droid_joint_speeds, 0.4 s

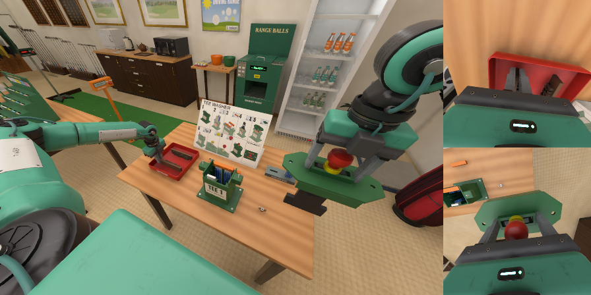R joints 120 34 -89 118 -61 93 -95, 420 -87 395, 0 0 -100, 1 -100 0, 80. L joints 96 80 -121 91 -89 64 -80, 490 598 34, 0 -1 -100, 100 0 0, 9. Torso joints 645. Base. Head 26 42. Camera 130 37 643, 67 32 -67, 44 -90 0

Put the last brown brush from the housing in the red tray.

[0.00, 0.00, 0.00, 0.00, 0.00, 0.00, 0.00, 0.37, 0.00, 0.00, 0.00, 0.00, 0.00, 0.00, 0.00, 0.69, 0.000, 0.000, 0.000, 0.000, 0.00, 0.00]
